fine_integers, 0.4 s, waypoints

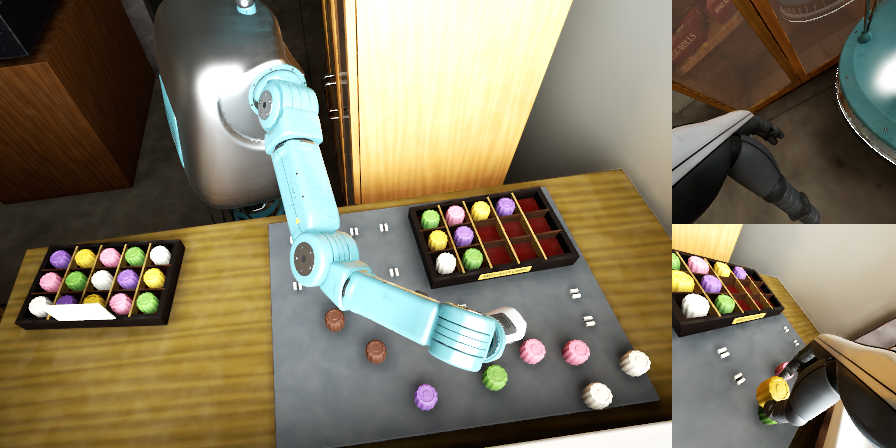R 233 -750 924, -1 0 -100, 100 2 -1, 21, tips 15 21 124, 15 70 126, 7 44 67. L 40 350 362, -34 0 -94, -94 0 34, 96, tips 15 12 123, 21 -106 124, 4 -106 125. Base. Camera -64 -896 1642, 20 55 -81, 91 -42 -6
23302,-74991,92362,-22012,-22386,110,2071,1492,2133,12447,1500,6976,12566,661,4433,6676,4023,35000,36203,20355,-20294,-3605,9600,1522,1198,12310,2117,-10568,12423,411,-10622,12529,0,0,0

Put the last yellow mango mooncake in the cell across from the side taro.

36278,-66323,92427,-18524,-25328,-89,643,1583,2768,12369,1618,6317,12451,662,4454,6655,4023,34993,36200,20358,-20294,-3598,9600,1522,1198,12310,2117,-10567,12424,411,-10620,12529,-8,22,0
